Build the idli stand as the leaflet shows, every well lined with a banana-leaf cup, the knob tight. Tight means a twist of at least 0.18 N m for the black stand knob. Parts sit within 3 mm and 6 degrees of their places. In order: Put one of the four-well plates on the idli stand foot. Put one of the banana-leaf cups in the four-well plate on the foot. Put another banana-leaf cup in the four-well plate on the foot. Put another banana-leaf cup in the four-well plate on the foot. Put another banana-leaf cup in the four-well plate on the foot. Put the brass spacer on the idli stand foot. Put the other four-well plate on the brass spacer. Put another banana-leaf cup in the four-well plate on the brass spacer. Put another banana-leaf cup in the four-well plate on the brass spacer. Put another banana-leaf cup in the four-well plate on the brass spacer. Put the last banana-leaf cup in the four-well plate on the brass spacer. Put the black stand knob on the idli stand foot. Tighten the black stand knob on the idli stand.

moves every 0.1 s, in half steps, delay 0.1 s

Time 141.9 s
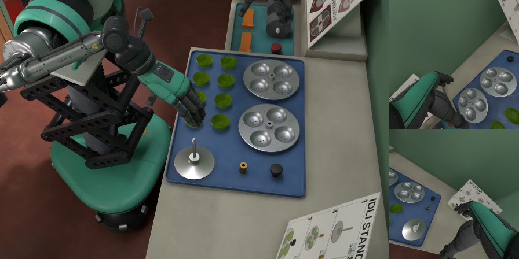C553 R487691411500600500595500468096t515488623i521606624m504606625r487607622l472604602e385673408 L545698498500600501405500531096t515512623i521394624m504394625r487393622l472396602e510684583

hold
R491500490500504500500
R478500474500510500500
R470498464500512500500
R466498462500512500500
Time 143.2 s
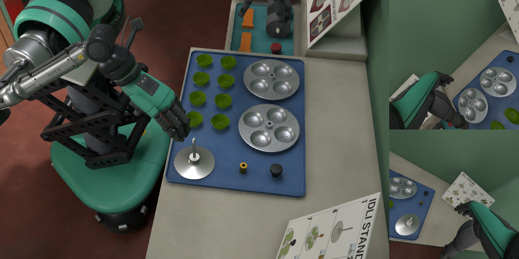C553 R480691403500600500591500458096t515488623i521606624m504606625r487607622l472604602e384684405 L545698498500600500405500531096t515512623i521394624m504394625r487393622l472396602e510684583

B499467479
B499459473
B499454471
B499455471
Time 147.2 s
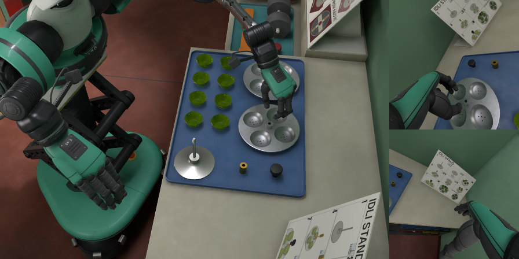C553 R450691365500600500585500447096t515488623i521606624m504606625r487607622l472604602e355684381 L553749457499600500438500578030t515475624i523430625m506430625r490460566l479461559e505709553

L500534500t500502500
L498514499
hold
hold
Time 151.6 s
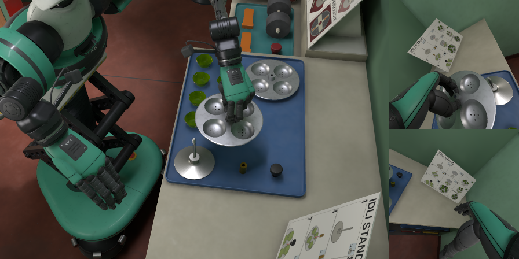C553 R450691365500600500585500447096t515488623i521606624m504606625r487607622l472604602e355684381 L521730440499600499468500595012t515467623i524439625m506439625r490457556l478458551e506705544

L484498491500502500500
L466500484500504500500
L449500477498506499500
L441500471498506499500e498496478
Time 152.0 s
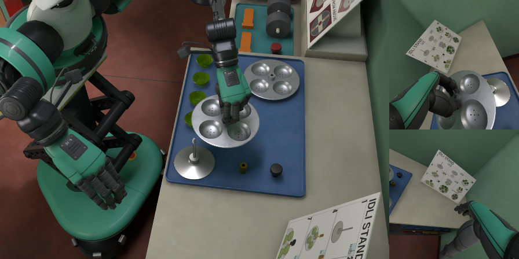C553 R450691365500600500585500447096t515488623i521606624m504606625r487607622l472604602e355684381 L516730438499600499470501595012t515467623i524439625m506439625r490457556l478458551e506705542

L435500469499506497500e498494473
L435500469499506497500e497498471
L444508474e497502475
L455514479
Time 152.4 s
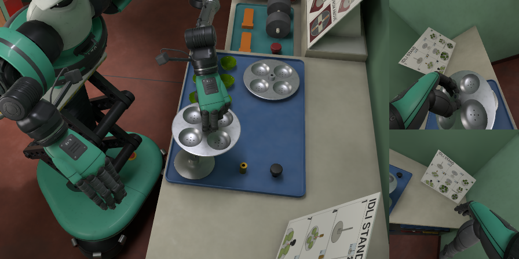C553 R450691365500600500585500447096t515488623i521606624m504606625r487607622l472604602e355683381 L504731431501600498474502596012t515467623i524439625m506439625r490457556l478458551e505704537

L475520487
L489522495
hold
Lt500483494
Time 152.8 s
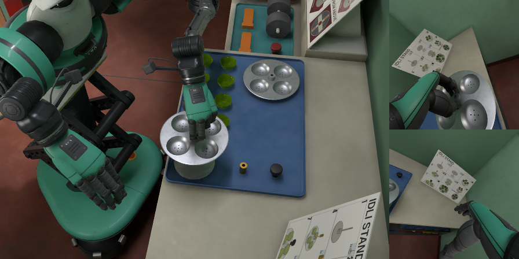C553 R450691365500600500585500447096t515488623i521606624m504606625r487607622l472604602e355684381 L498735428501600498474502597012t515467623i524439625m506439625r490457556l478458551e505706534

hold
L500500500
hold
hold
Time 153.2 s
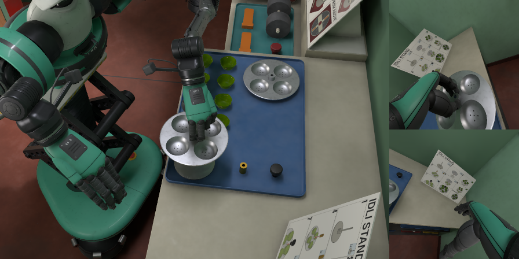C553 R450691365500600500585500447096t515488623i521606624m504606625r487607622l472604602e355683381 L498735428501600498474502597012t515467623i524439625m506439625r490457556l478458551e505706534

L500502500500498500500
L501504498500496500500
L501506498500496500500
L500506500
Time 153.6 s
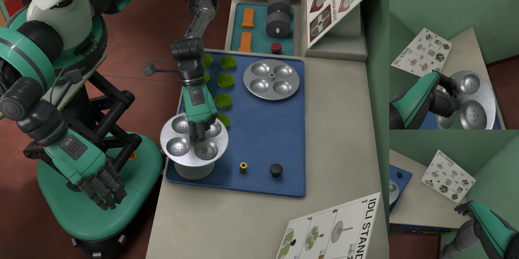C553 R450691365500600500585500447096t515488623i521606624m504606625r487607622l472604602e355684381 L498736428501600498472502596012t515467623i524439625m506439625r490457556l478458551e505707534

L499508502
L499510502
hold
L500502500
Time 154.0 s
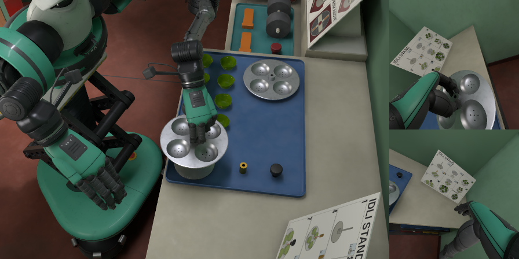C553 R450691365500600500585500447096t515488623i521606624m504606625r487607622l472604602e355684381 L498738428500600498472502596012t515467623i524439625m506439625r490457556l478458551e505708534

hold
hold
L500514500
L500532500
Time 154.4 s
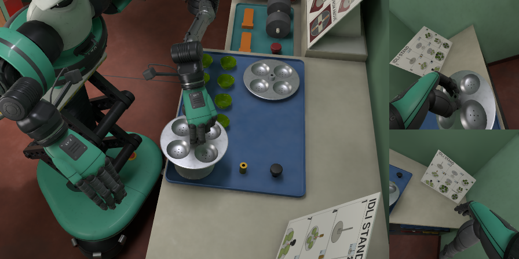C553 R450691365500600500585500447096t515488623i521606624m504606625r487607622l472604602e355683381 L498739428501600498472502596012t515467623i524439625m506439625r490457556l478458551e504708534

L502548501
L502556501500498500500
L502556501
L500550500
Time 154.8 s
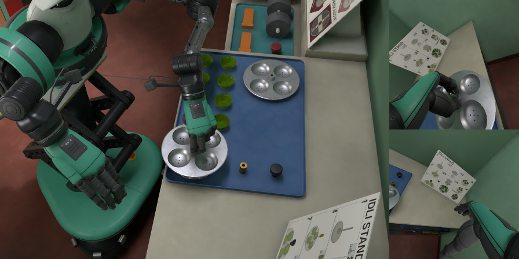C553 R450691365500600500585500447096t515488623i521606624m504606625r487607622l472604602e355684381 L498750428501600498471502596012t515467623i524439625m506439625r490457556l478458551e504712535

L500538500e498512506
L499528502t501487496i498507498m500507498
L499514502t500496499i499502499m500502499
L500506500t500501500i500499500m500499500
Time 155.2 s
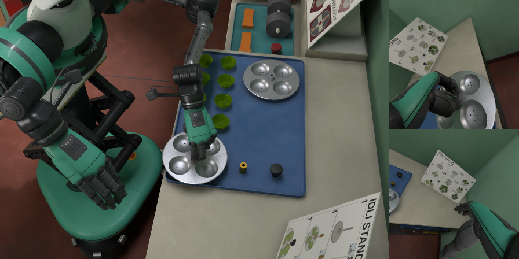C553 R450691365500600500585500447096t515488623i521606624m504606625r487607622l472604602e355684381 L498757428501600498471502596013t515467624i523439625m506439625r490457556l478458551e503716536

L500502500t500501500
Lt500501500i500498500m500498500
Lt500502500i500498500m500498500
Lt500506500i500494500m500494500r500501501l500501501
Lt500508500i500492500m500492500r500501502l501503503
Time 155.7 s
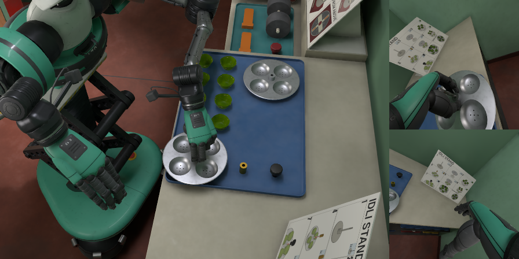C553 R450691365500600500585500447096t515488623i521606624m504606625r487607622l472604602e355684381 L498758428501600498471502596018t515469624i524436625m506437625r490457556l478458551e503716536

Li500494500r500502506l501503504
Lr500501504l501501505
L500490500r500503504
L500474500r500501505l500500502
